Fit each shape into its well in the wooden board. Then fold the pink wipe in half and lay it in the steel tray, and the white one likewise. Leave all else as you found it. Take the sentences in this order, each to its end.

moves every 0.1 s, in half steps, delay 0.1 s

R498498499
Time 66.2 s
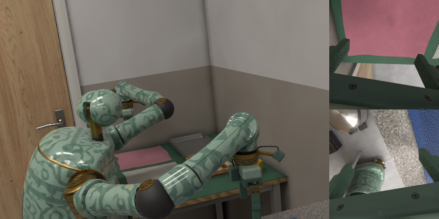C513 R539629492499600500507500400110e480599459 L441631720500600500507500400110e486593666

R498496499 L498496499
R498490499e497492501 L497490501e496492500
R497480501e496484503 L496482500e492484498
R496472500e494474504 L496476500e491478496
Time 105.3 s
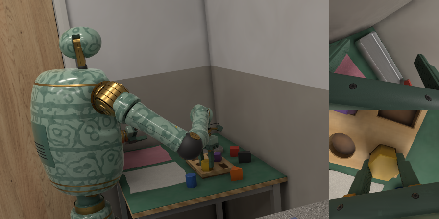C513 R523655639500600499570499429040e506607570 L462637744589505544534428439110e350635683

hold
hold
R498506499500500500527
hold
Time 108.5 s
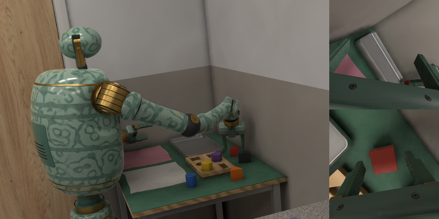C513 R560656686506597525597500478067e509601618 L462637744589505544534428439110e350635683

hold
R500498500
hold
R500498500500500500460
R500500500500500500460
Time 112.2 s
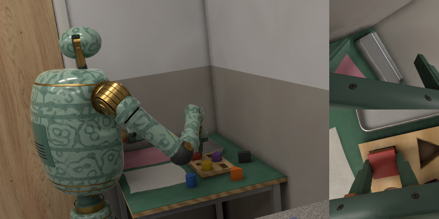C513 R513656675493597525596500527039e499620594 L462637744589505544534428439110e350635683

R500502500500500500513
hold
hold
R500500500
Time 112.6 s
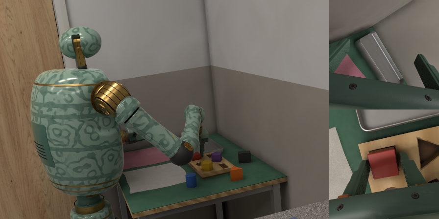C513 R513656675493597525596500527052e498620594 L462637744589505544534428439110e350635683

R500496500
R498476499
R501452498
R511438496497492496500
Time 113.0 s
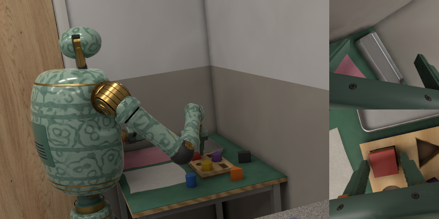C513 R513653675493597525596500527052e499619594 L462637744589505544534428439110e350635683

R523436494496484491500e531466509
R534456490495478488500
R542480488494472486500
R546494485494470486500
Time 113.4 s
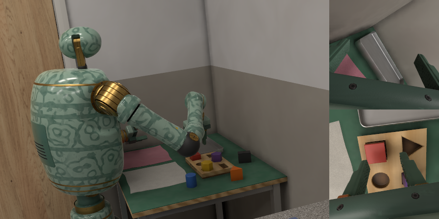C513 R519642674497598522592494539052e505613595 L462637744589505544534428439110e350635683

R545500487492470485500
R547500488492470485500
R547502488492470485500
R546502485492470485500
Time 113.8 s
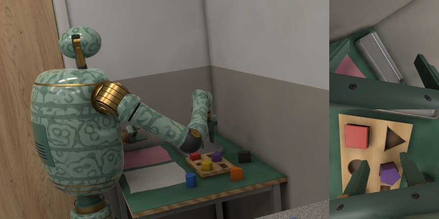C513 R529642671503599516579488560052e507610596 L462637744589505544534428439110e350635683

R545500487491470487500e502498510
R547500488489470486500
R545502487488468487500
R545502487488468487500
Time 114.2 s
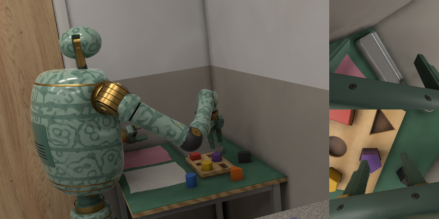C513 R540643668510599511562485577052e508609598 L462637744589505544534428439110e350635683

R545500487488470487500
R545500487488470487500
R545500487488470489500
R547500488488470489500
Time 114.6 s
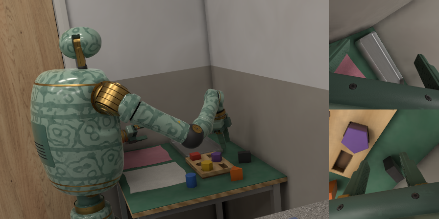C513 R549643666516599505541488590052e510607600 L462637744589505544534428439110e350635683

R547500488488470489500
R543500486488472489500
R540500487487474491500
R532500489488478492500
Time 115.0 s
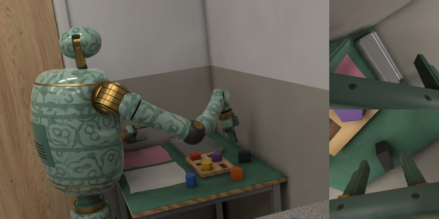C513 R559643663523597500520495598052e511604601 L462637744589505544534428439110e350635683

R523498494492484494500
R512500495496492498500
hold
R500498500
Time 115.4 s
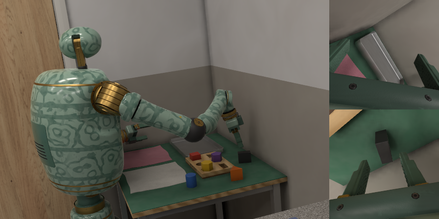C513 R564643662525597498510500600052e512602603 L462637744589505544534428439110e350635683

hold
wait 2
R504518500
R509540500
R510552498
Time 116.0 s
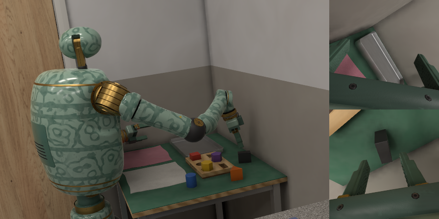C513 R565646662525597498510500600052e512603603 L462637744589505544534428439110e350635683

R510552498501498498500
R507546499
R506532501
R504516500500500500500
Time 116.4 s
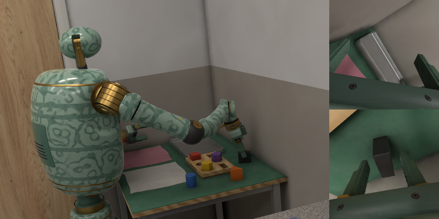C513 R566656662526597498509500600052e510605604 L462637744589505544534428439110e350635683

hold
R498500499
hold
hold
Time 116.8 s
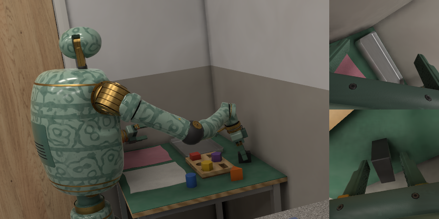C513 R567658662526597498509500600052e510605605 L462637744589505544534428439110e350635683

hold
R500498500500500500460
R500498500500500500460
R500498500500500500460
hold
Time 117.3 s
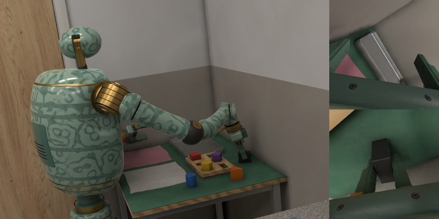C513 R567658662526597498509500600023e510605605 L462637744589505544534428439110e350635683

R498486499
R498464499
R498438499500502500500
R496418498500504500500
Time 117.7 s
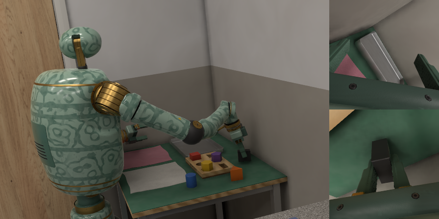C513 R567655662526597498509500600023e511604604 L462637744589505544534428439110e350635683

R490422493501512503500
R482444487501524503500
R477470484500532504500
R473486482502536505500
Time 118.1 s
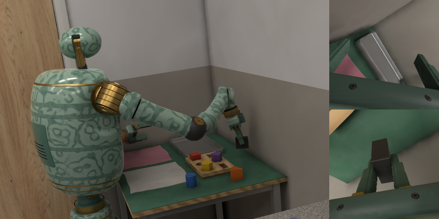C513 R565640660525597496518499598023e513601603 L462637744590505544534428439110e350635683

R473494482502536505500
R473498482500536504500
R473498482499536502500
R473500482499534502500
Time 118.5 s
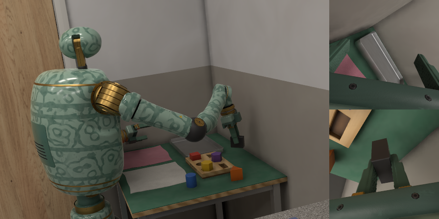C513 R559638656520598491544499590023e513601601 L462637744590505544534428439110e350635683

R473500482499534502500
R473500482499536502500
R474498480499536502500e512480477
R473498482499536502500e515472474
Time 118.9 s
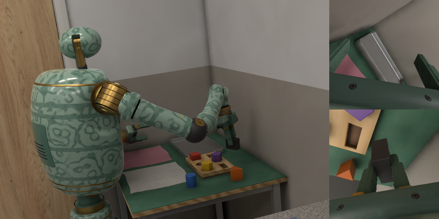C513 R554638653517598486566499576023e513601597 L462637744590505544534428439110e350635683

R473498482499536502500e515470474
R473500482497534501500e513472478
R473500482498534499500
R473502482498536499500
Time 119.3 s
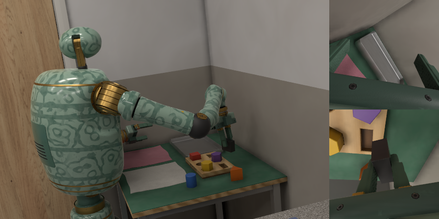C513 R548638648512597481583500556023e517595592 L462637744590505544534428439110e350635683

R475512483498534499500
R477522484496532498500
R480532486496526498500
R488540492498514499500
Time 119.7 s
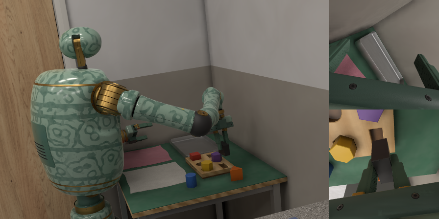C513 R543641645509597476594500533023e517593588 L462637744590505544534428439110e350635683

R496534498500506500500
R498516499
R500502500
hold
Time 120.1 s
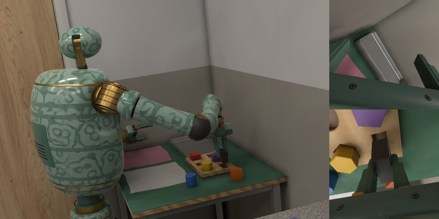C513 R541647644507597475597500526023e516596588 L462637744589505544534428439110e350635683

hold
R499506497
R499512497
R499516497
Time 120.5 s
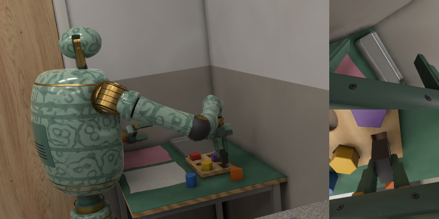C513 R541648643507597475597500526023e516597588 L462637744589505544534428439110e350635683

R501518498
R500522500
R498522499
R498520499
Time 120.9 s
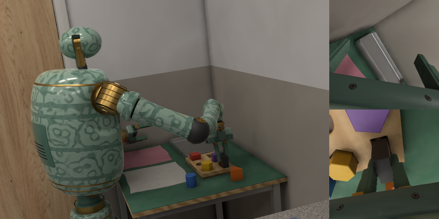C513 R541653643507597475597500526023e514600588 L462637744589505544534428439110e350635683

R500520500
hold
hold
R500500500
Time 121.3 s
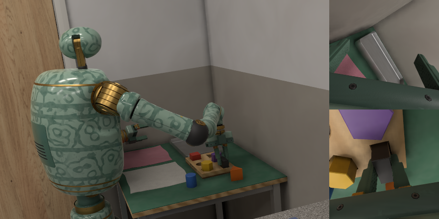C513 R541656643507597475597500526023e514601589 L462637744589505544534428439110e350635683

hold
R498500499500500500527
Re496506503
hold
hold
